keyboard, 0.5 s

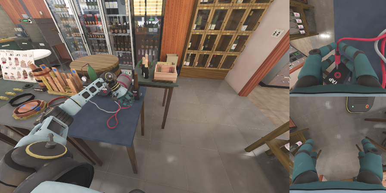R 490 197 37, 0 100 0, -89 0 45, 112, tips 19 -66 131, 19 66 131, -19 66 131, -19 -66 131. L -98 461 481, 56 82 -10, -81 57 14, 1, tips 18 8 132, 19 -9 132, -19 -13 131, -19 12 131. Base. Head 27 40. Camera 530, 0 64 76, 100 0 0

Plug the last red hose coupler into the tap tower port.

R> a1 L> d1 f1 w1 x1
